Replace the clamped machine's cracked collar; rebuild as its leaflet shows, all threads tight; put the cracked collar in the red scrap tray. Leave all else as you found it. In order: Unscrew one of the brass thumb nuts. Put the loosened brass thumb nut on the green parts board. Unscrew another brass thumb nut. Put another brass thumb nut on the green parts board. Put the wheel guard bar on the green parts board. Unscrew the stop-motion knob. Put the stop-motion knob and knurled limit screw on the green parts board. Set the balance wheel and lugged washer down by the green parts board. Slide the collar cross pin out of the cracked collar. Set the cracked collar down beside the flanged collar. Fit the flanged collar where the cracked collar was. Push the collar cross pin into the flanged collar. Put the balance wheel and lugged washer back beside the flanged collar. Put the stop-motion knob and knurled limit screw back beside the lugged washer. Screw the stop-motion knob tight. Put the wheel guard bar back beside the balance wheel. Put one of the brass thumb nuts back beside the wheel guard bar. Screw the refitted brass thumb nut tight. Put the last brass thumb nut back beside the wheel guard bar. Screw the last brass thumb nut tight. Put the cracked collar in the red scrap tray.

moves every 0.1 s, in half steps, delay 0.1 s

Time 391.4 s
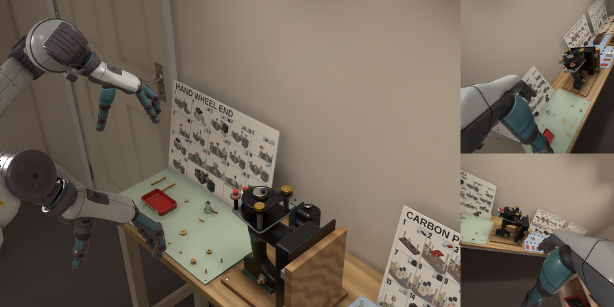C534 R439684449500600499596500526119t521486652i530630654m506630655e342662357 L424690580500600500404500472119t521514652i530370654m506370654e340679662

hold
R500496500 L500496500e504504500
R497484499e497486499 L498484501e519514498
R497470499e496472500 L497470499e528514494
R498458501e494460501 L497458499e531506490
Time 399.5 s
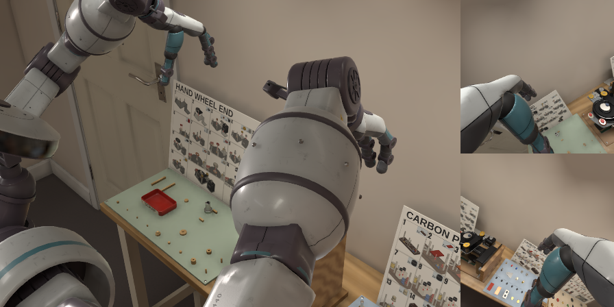C534 R545648450498600500574501567119t521486652i530630654m506630655e487627331 L467652572501600501426501433119t521514652i530370654m506370654e372666607

R524516458502496504500e499536478
R525520455502496504500e498538477
R525526455500494504500e501542479
R524526458500492504500e505544482
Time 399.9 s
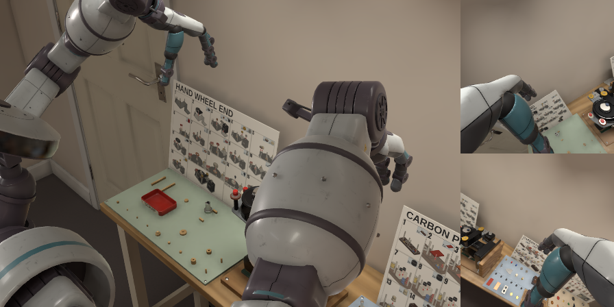C534 R550652441495600501572502569119t521486652i530630654m506630655e487635326 L467652572500600500426501433119t521514652i530370654m506370654e372666607

R525532460500492504500e506546484
R526534461500492504500e508550485
R523538465501488506500e510550489
R523542469501486506500e511550490
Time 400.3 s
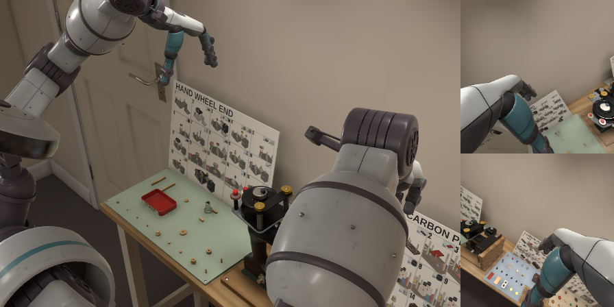C534 R555659433492600502567504574119t521486652i530630654m506630655e488645322 L467652572501600501426501433119t521514652i530370654m506370654e372666607

R523544474501486506500
R522546481502484504500
R520548486502482504500e521556503
R519548493500480504500e526558508
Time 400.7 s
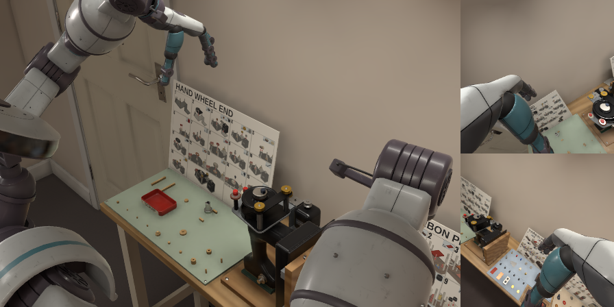C534 R559667428488599502560505580119t521486652i530630654m506630655e491656320 L467652572501600501426501433119t521514652i530370654m506370654e372666607

R517550499500480504500e527556511
R516550506502478504500e530552517
R515548513502476504500e531554519
R514548520502474504500e537552527
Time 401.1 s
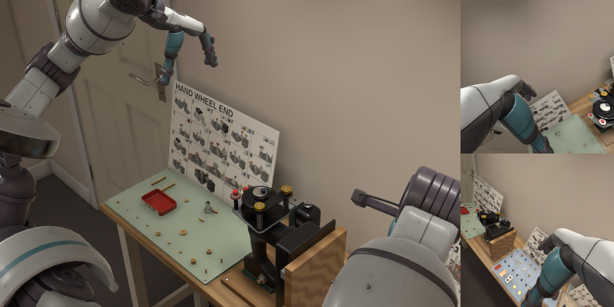C534 R562678428485599502545505589119t521486652i530630654m506630655e496667322 L467652572501600501426501433119t521514652i530370654m506370654e372666607

R512544525501474502500
R511542532500474500500
R508540536500472500500e537536538 Le501500502
R506536541500470500500e538528539 Le501500502
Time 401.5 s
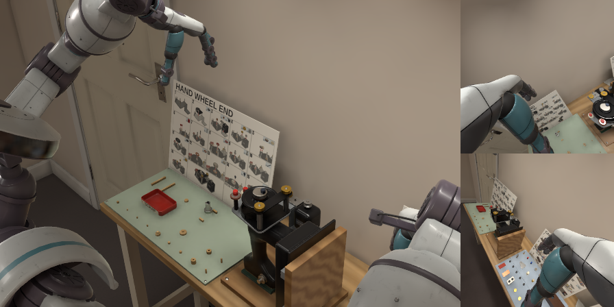C534 R565687434484599499527505596119t521486652i530630654m506630655e503677328 L467652572500600501426501433119t521514652i530370654m506370654e372666607

R505530544501470497500e538520539
R502530547500470496500e538522544
R502524552500470496500e541516549
R504518551500470496500e535510546
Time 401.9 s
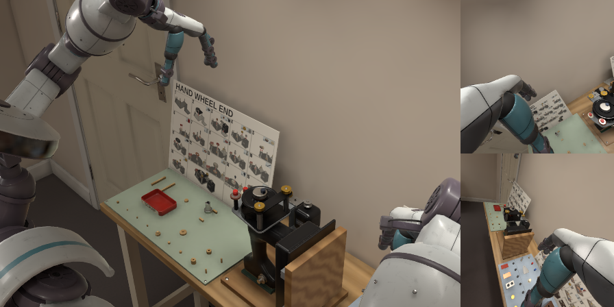C534 R566694442486599496507505600119t521486652i530630654m506630655e511682337 L467652572500600501426501433119t521514652i530370654m506370654e373667607

R501516550498470496500e536502549
R501514548497472495500e534498548
R498510547499472494500e529494544
R498506547499474494500e527492543
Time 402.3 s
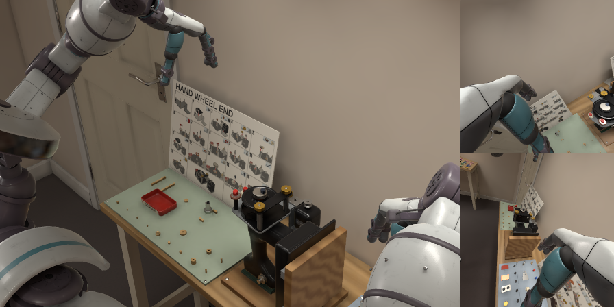C534 R566697452490599493486506599119t521486652i530630654m506630655e518683347 L467652572500600501426501433119t521514652i530370654m506370654e373667607

R499502545497474495500e524490542
R498500543497476493500e525488544
R499498540497476493500e520486539
R497498537497478493500e520482539
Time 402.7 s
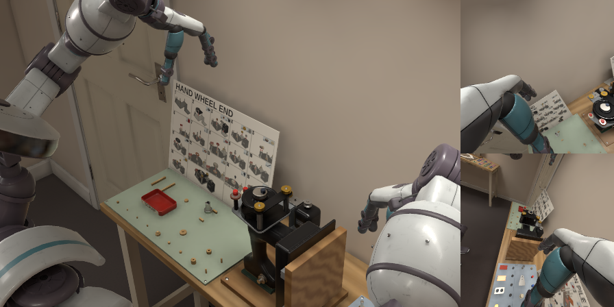C534 R566697461496599490468508594119t521486652i530630654m506630655e524681356 L467652572500600501426501433119t521514652i530370654m506370654e373666607

R498494534499480494500e515480533
R497496530497482495500e515480533
R499492527497482495500e511480528
R498494525497484493500e513482527
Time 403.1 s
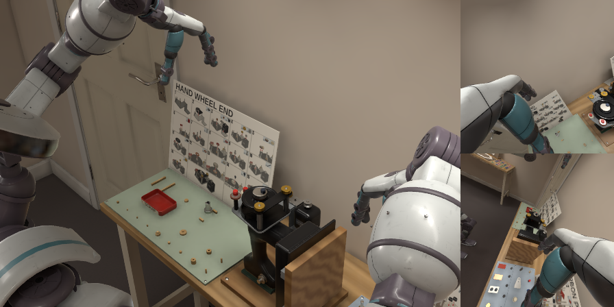C534 R566696468502599488455512589119t521486652i530630654m506630655e527677363 L467652572500600501426501433119t521514652i530370654m506370654e373666607

R500492524499486494500e509480524 Le500498500
R498498519497488495500e507488521
R500486518498490496500e507478521
R499498512496490497500e507484519
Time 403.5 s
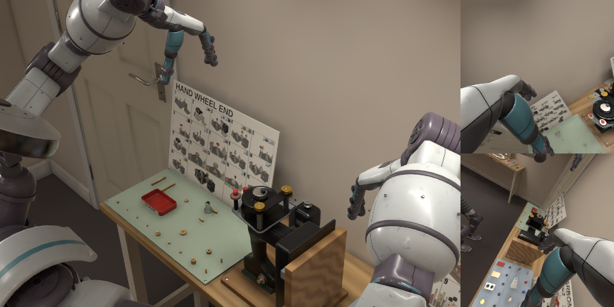C534 R566695473507599487447515584119t521486652i530630654m506630655e529673368 L467651572501600501426501433119t521514652i530370654m506370654e373666607

R501496511498492496500
R500494509500494496500
R500498504499496498500
R499498503
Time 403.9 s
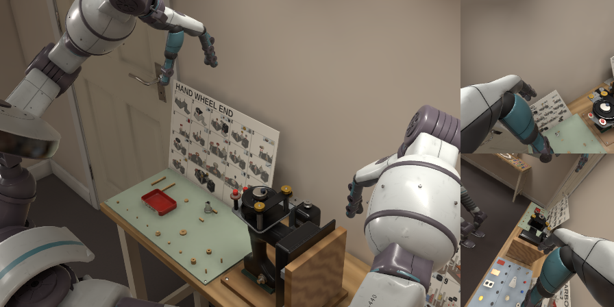C534 R566694475510599486443517581119t521486652i530630654m506630655e530671371 L467652572500600501426501433119t521514652i530370654m506370654e373666607

hold
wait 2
Rm500499500
Ri497500500m500482500
Ri494500500m500450485
